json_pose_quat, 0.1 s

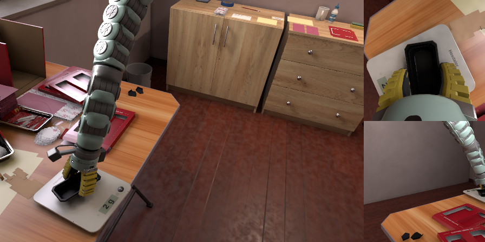R 503 231 794, 39 15 -91, 37 -93 1, 56. Camera 489 740 1403, -39 -67 -63, -89 44 9
{"arm": {"position": [0.503, 0.231, 0.794], "rotation": [0.038, -0.959, -0.184, -0.212], "gripper": 0.056}}

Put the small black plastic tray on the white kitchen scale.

{"arm": {"position": [0.502, 0.231, 0.790], "rotation": [0.037, -0.959, -0.184, -0.212], "gripper": 0.078}}
